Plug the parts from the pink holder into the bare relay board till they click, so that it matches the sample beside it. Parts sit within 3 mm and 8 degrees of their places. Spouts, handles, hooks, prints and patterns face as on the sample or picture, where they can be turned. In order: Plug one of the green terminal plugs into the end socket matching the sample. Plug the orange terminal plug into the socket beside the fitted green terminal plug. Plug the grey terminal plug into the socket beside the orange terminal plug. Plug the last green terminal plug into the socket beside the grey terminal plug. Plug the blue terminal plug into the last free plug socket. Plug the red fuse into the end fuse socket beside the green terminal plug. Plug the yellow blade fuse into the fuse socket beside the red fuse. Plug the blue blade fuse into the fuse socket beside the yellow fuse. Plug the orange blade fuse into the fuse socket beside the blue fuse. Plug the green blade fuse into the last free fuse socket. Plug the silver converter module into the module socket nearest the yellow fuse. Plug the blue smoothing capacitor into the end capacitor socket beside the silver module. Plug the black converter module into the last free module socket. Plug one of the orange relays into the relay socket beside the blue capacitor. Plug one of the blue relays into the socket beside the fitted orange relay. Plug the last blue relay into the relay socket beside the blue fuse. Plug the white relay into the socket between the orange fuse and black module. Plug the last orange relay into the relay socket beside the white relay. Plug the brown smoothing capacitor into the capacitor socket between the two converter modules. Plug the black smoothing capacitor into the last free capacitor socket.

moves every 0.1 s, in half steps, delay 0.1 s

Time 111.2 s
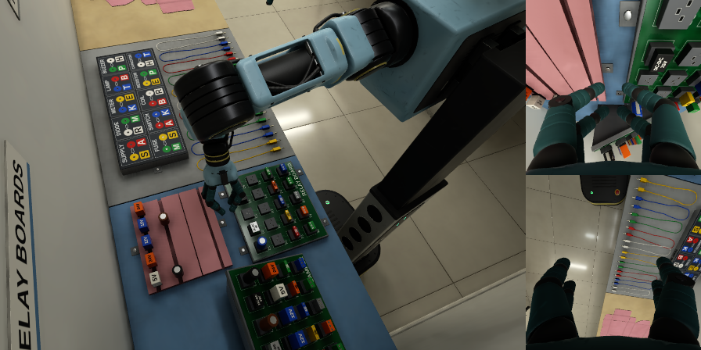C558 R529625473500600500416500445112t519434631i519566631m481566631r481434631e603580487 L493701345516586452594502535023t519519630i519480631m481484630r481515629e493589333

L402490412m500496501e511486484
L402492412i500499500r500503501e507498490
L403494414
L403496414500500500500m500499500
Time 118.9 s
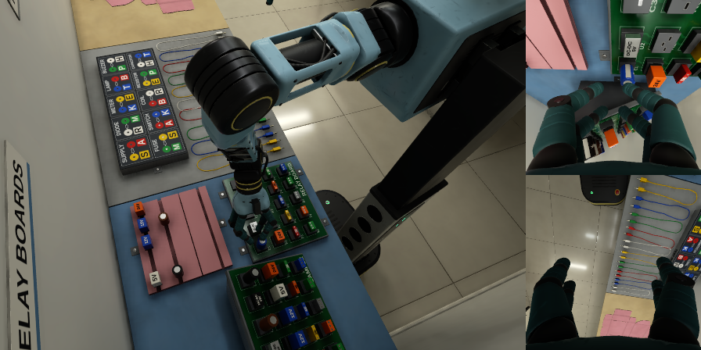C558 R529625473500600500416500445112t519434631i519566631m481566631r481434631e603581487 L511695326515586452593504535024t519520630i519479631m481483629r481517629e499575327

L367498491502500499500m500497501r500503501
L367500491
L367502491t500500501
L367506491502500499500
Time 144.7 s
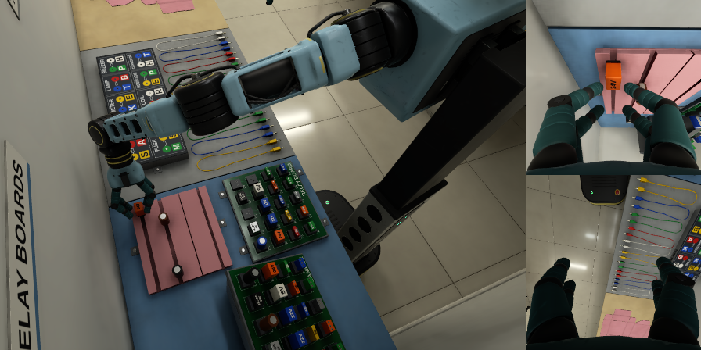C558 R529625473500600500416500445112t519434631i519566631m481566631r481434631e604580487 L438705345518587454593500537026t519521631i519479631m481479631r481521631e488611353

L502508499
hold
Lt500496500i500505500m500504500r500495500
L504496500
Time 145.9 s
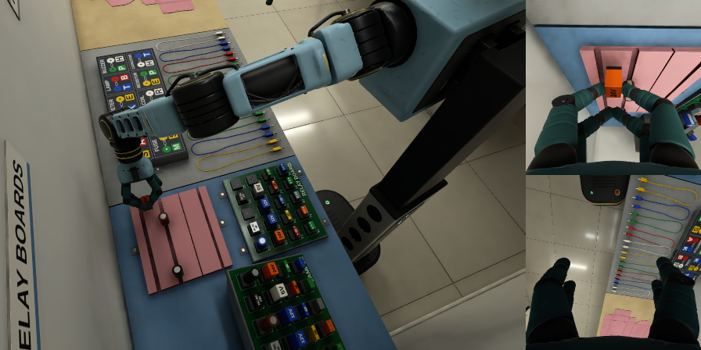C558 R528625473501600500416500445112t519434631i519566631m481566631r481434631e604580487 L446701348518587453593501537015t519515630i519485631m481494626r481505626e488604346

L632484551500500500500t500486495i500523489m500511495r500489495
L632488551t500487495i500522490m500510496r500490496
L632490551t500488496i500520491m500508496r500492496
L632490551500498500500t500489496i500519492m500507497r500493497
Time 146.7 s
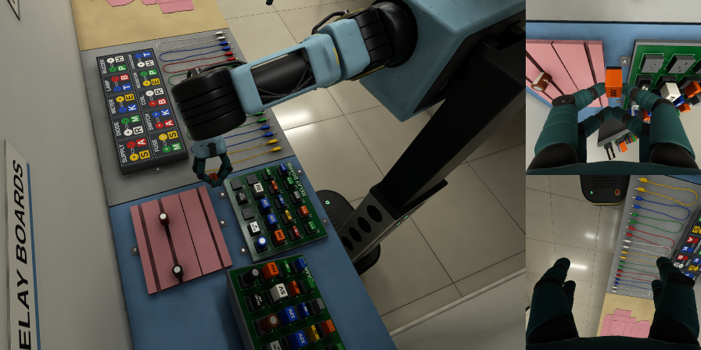C558 R529625473501600500416500445112t519434631i519566631m481566631r481434631e604580487 L490697366516587453593503536015t519515630i519485631m481494627r481505627e490595338

L621504547i500548458
L595516532
L566524515500500500500
L535522504
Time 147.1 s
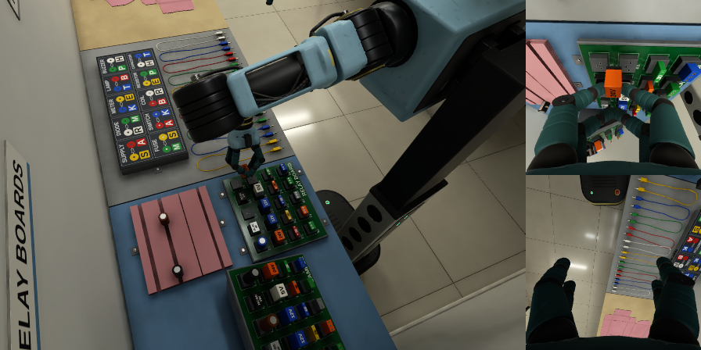C558 R529625473500600500416500445112t519434631i519566631m481566631r481434631e603580487 L510698374516586452593503536014t519515629i519485631m481495627r481504626e489602342

hold
hold
hold
hold
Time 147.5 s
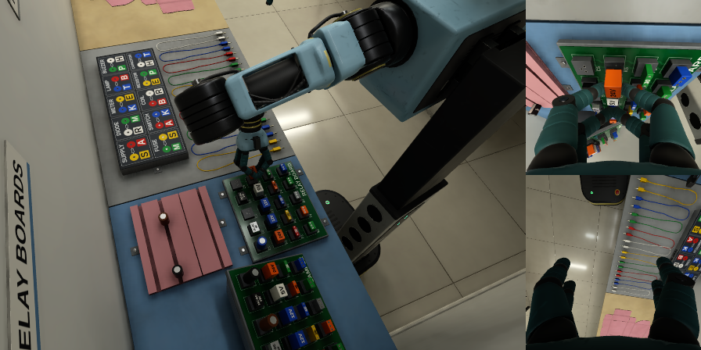C558 R529625473500600500416500445112t519434631i519566631m481566631r481434631e603580487 L514701375516586452593503536014t519515629i519485631m481495627r481504626e490605344

L503500497500502500500
L503502497497504499500
L504504494
L504506494498504501500
L504508494
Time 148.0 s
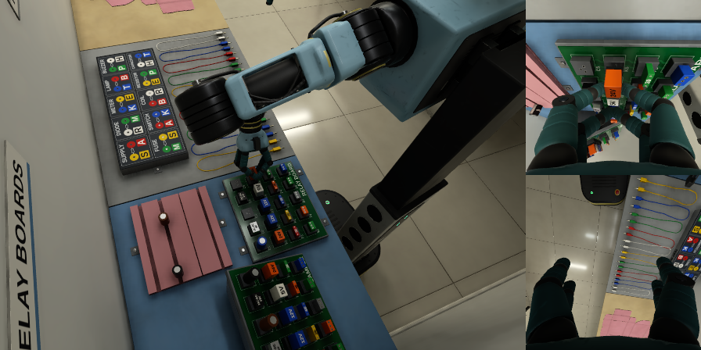C558 R529625473500600500416500445112t519434631i519566631m481566631r481434631e603580487 L514702374515586451594503535014t519515629i519485631m481495627r481504626e490606344

L503510497
L501512497
L501514497
L501518497
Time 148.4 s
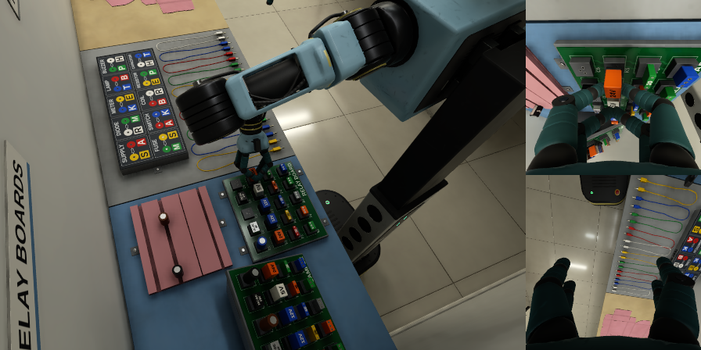C558 R529625473500600500416500445112t519434631i519566631m481566631r481434631e603580487 L515703374514586451594504534013t518514629i519485631m481495627r481504626e490607344

L500522496t500468480i500548457
hold
hold
L502506499
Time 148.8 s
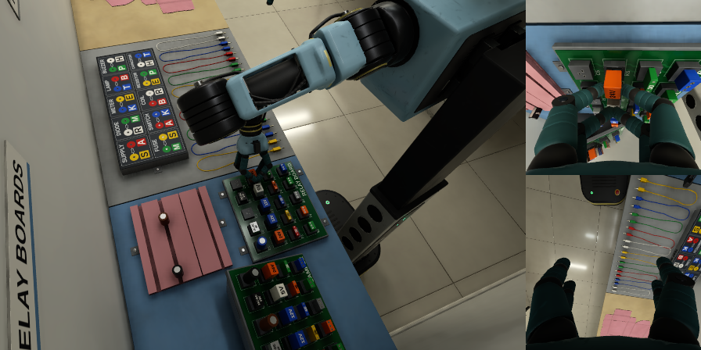C558 R529625474500600500416500445112t519434631i519566631m481566631r481434631e603581486 L514704374514586451594504534013t518514628i519485631m481495627r481504626e490607345

L502500499
hold
hold
hold
hold
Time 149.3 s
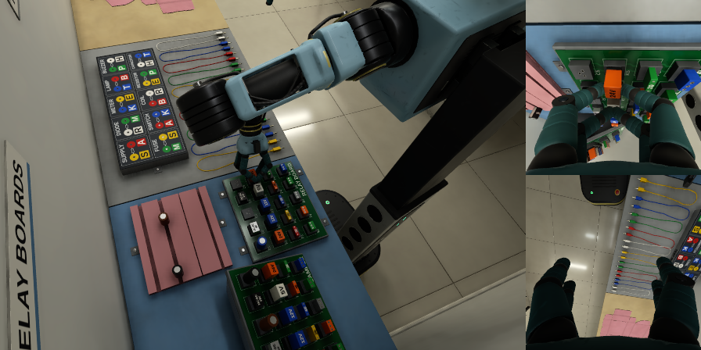C558 R528625473500600500416500445112t519434631i519566631m481566631r481434631e603581486 L514704374514586451594504534013t518514629i519485631m481495627r481504626e490607345

L504500498t500482492i500530484m500521486r500479486
L504496498t500501500i500501500m500499500r500499500
L504482498t500502500i500498500m500498500r500502500
L498466496t500503500i500497500m500497500r500504500
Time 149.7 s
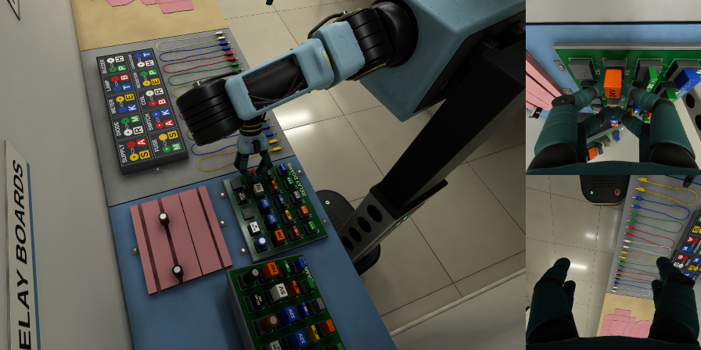C558 R528625473500600500416500445112t519434631i519566631m481566631r481434631e603580487 L514704374514586451594504534017t518516629i519483631m481493627r481505627e490607345

L475454483
L446452467t500499500i500500499m500501500r500500499
L418460449500498500500t500503501i500496500m500491502r500510502
L402472441t500504501m500488503r500512503
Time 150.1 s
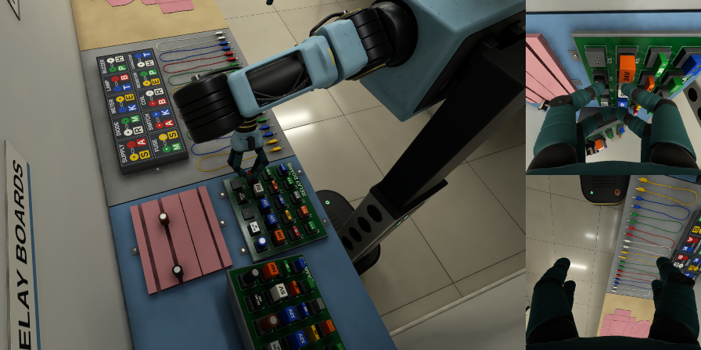C558 R529625473500600500416500445112t519434631i519566631m481566631r481434631e604580487 L509696370514586451594504534020t518517629i519481631m481492627r481508627e490601341

L394484433499498498500t500505501i500496500m500488503r500513503
L391492432t500503501m500491502r500509502
L391496432502500499500t501502501r500505502
L391498432m500497501r500503501
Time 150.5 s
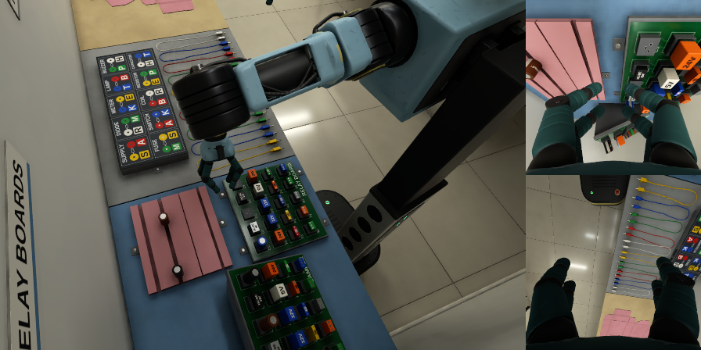C558 R528625473500600500416500445112t519434631i519566631m481566631r481434631e603580487 L490694359516586451594502535029t518522630i519477631m481479630r481521630e492591335

L391502432502500499500
L391506432
L392514434500498500500
L398522438
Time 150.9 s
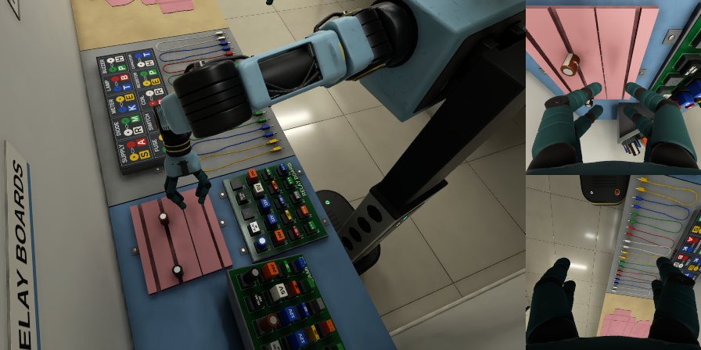C558 R529625473500600500416500445112t519434631i519566631m481566631r481434631e604580487 L470695347518586452593501536030t519523631i519477631m481477631r481523631e492588334

L421530450501500502500
L445534465503500501500
L472526482
hold
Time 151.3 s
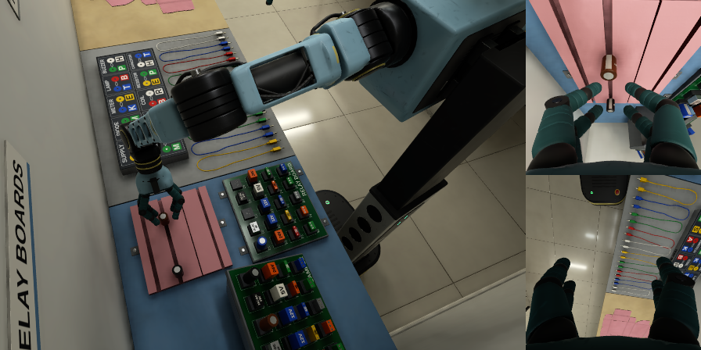C558 R528625473500600500416500445112t519434631i519566631m481566631r481434631e604580487 L456700339519587454593500537030t519523631i519477631m481477631r481523631e491594337

hold
hold
hold
L503510501
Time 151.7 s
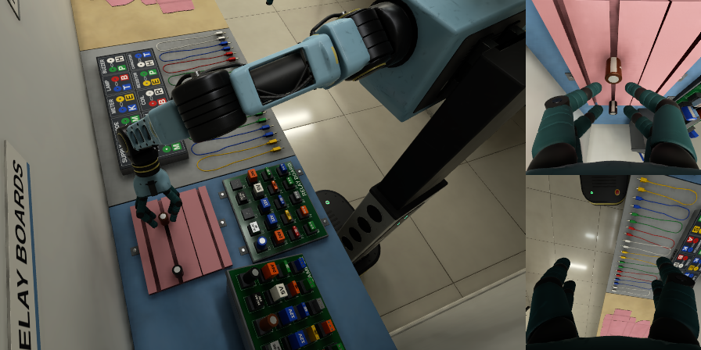C558 R529625473500600500416500445112t519434631i519566631m481566631r481434631e604580487 L455701338518587454593500537030t519523631i519477631m481477631r481523631e491596338

L503522501
L503528501
L504524498
L504516498
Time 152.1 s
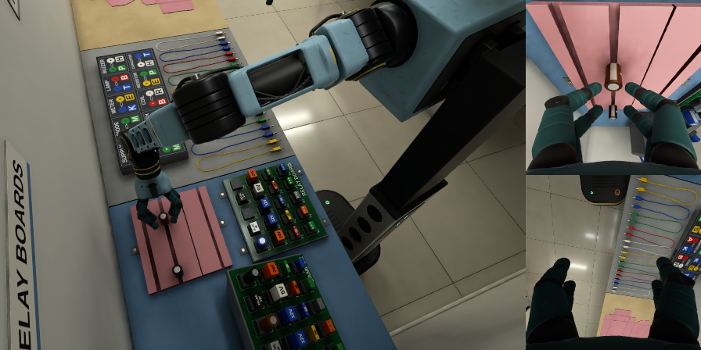C558 R528625473500600500416500445112t519434631i519566631m481566631r481434631e604580487 L455705339518587454593500537030t519523631i519477631m481477631r481523631e490599339

L504508500
hold
Lt500495500i500504500m500505500r500496500
hold
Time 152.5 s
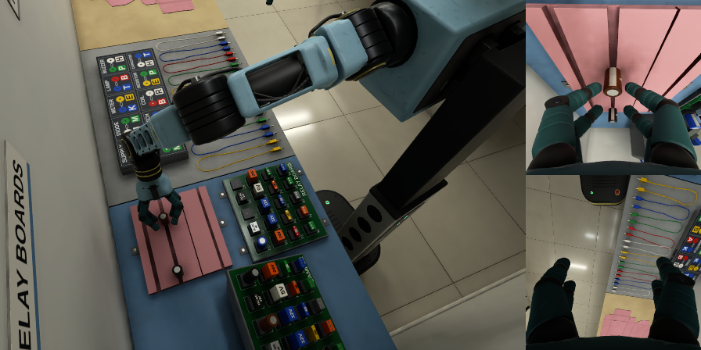C558 R529625473500600500416500445112t519434631i519566631m481566631r481434631e604580487 L456707339518587454593500537030t519523631i519477631m481477631r481523631e490601340

L502494499i500504500r500496500
L502486499t500497499i500506499m500506498r500495499
L506476499t500488495i500519493m500519492r500481493
L530468504t500484494i500524490m500523490r500478490
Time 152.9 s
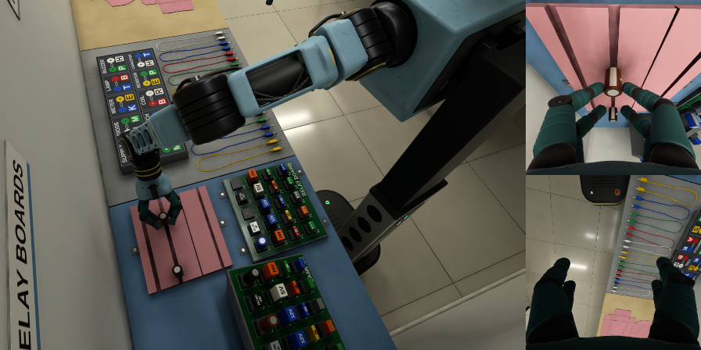C558 R528625473500600500416500445112t519434631i519566631m481566631r481434631e604580487 L455705339518587454593500537021t519518631i519481631m481483630r481517630e490600340

L561464508t500487495i500520491m500516493r500484493
L595466513t500488496i500518493m500506498r500494498
L619472517t500490497i500516494m500503499r500497499
L632478521498500501500t500492498i500514495m500501500r500499500e516456471
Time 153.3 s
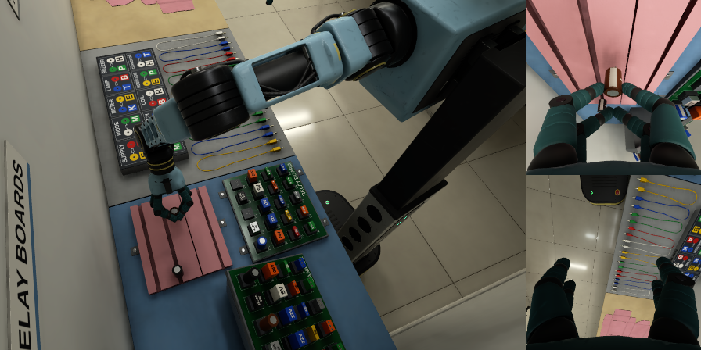C558 R529625473501600500416500445112t519434631i519566631m481566631r481434631e604580487 L466700340517587454593501536019t519517630i519482631m481495626r481507627e491592336

L637482523t500489496i500517493m500505498r500495498
L637486523t499479491i500531484m500518490r500482490
L637490523t499471484i500541473m500528479r500471479
L634494522500498500500m500527480r500472480
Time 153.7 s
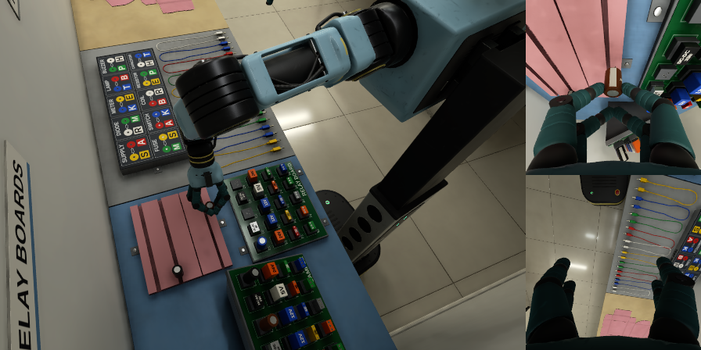C558 R529625473500600500416500445112t519434631i519566631m481566631r481434631e604581487 L489697344516587453593502536018t519516630i519482630m481495626r481506627e494585332

L629500520t500473486m500526481r500473481
L601514510t501474487i500540475m500525482r500474482
L569524502r500475482
L536522497
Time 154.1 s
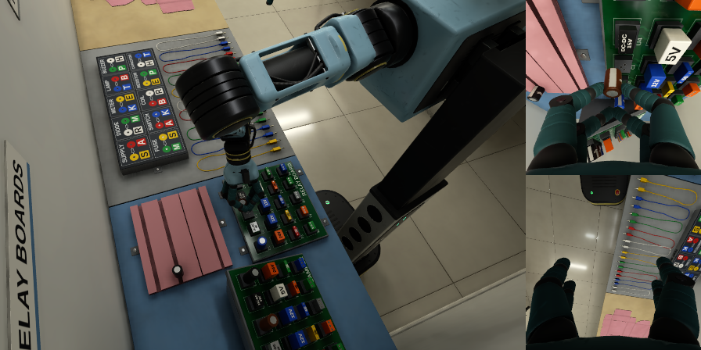C558 R529625473500600500416500445112t519434631i519566631m481566631r481434631e603581487 L509698347516587453593503536017t519516630i519482631m481496626r481505627e494585332

Lt500475488i500539476m500524483r500475483
Lr500476483
hold
Lt499476488m500524484r500476484
L502500499i500538477m500523484
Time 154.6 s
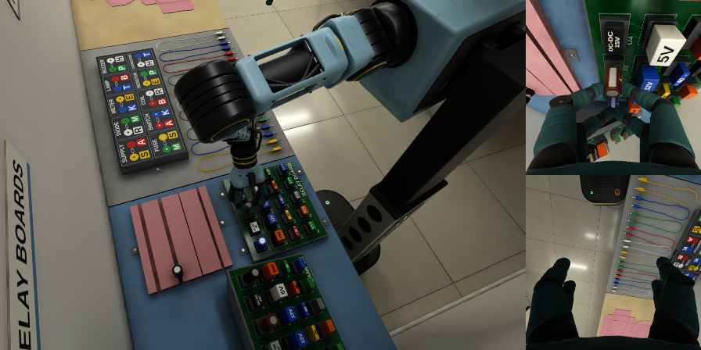C558 R528625473500600500416500445112t519434631i519566631m481566631r481434631e603581487 L512700347517587453593502536018t519516630i519482631m481496626r481506627e493588333

L502502499
L504504498497502499500
L505506498
L505506496
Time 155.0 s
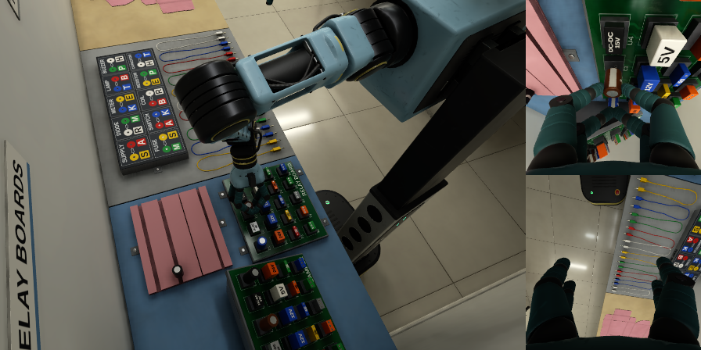C558 R529625473500600500416500445112t519434631i519566631m481566631r481434631e603581487 L512701347517586452593502536018t518516630i519482630m481496626r481506627e493589333

L505508496
L503510497
L501512497
L501514497
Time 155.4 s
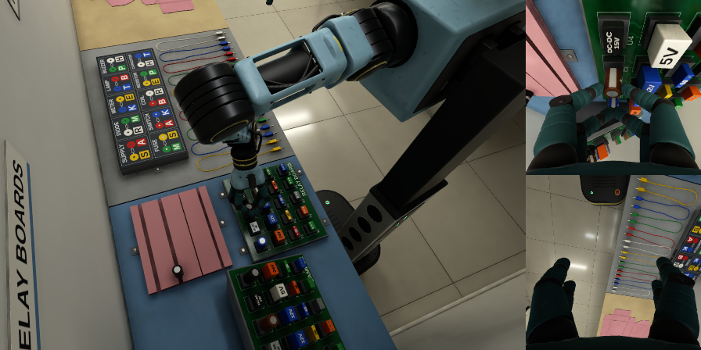C558 R529625473500600500416500445112t519434631i519566631m481566631r481434631e603581487 L512702346517586452593502536018t518516630i519482630m481496626r481506627e493590333

L500516496
L500516496t501476488i499539476
hold
Lt501475488i499539475m500524483r500475483
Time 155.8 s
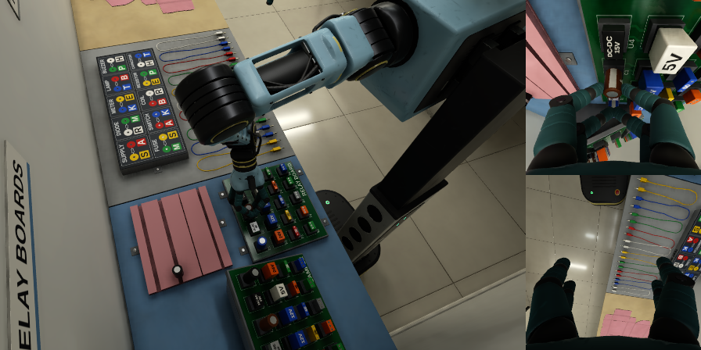C558 R529625474500600500416500445112t519434631i519566631m481566631r481434631e603581487 L512704346517586452593502536017t518516630i519482630m481496626r481506627e493591334

L501506497
L502500499i499540475m500525483
hold
hold
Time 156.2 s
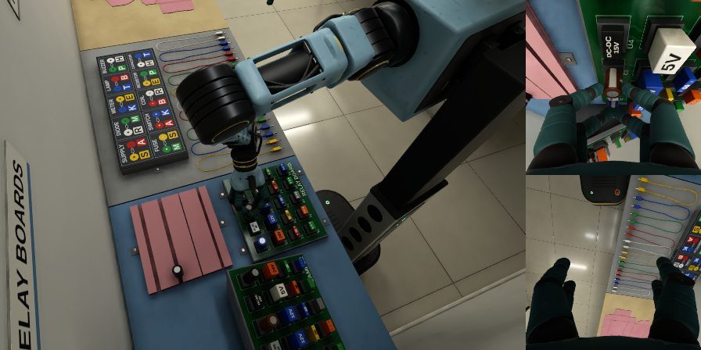C558 R529625473500600500416500445112t519434631i519566631m481566631r481434631e603581486 L512704346516586452593502536017t519516630i519482630m481496626r481506627e493591334

Li499539476
hold
Lt500476488i499538476m500523483r500476483
Lt500481492i499530484m500518488r500481488
